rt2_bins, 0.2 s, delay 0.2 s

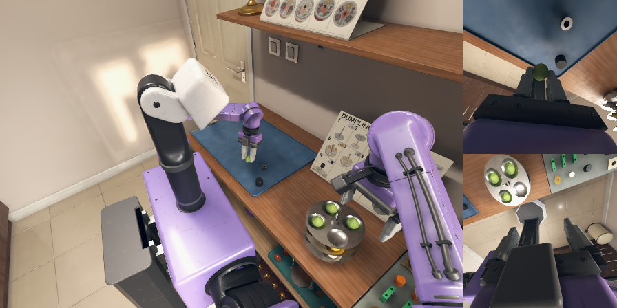R 369 -209 397, 0 0 -100, 0 -100 0, 94. L 375 352 124, -21 -12 -97, 52 -86 0, 30. Base. Camera 22 -379 863, 27 71 -66, 90 -43 -10

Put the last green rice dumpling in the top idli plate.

0 128 128 128 128 128 128 0 133 90 132 128 128 125 178 128 128 128
